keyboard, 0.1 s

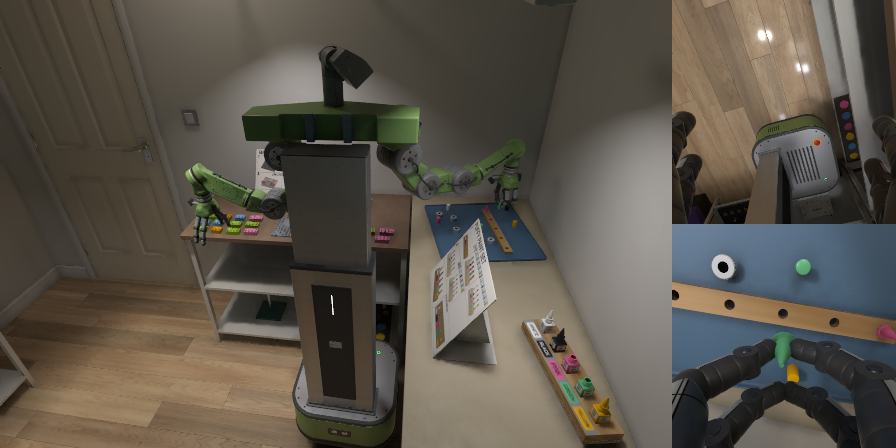R 678 917 1546, 1 100 1, -18 -1 98, 6, tips 18 -11 145, 18 11 144, -18 5 144, -18 -5 144. L -551 900 1399, 0 100 0, 47 0 88, 126, tips 18 74 147, 18 -74 147, -18 -74 147, -18 74 147. Base. Camera 1061, -3 54 84, 100 5 0

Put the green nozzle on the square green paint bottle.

R> r1 x6
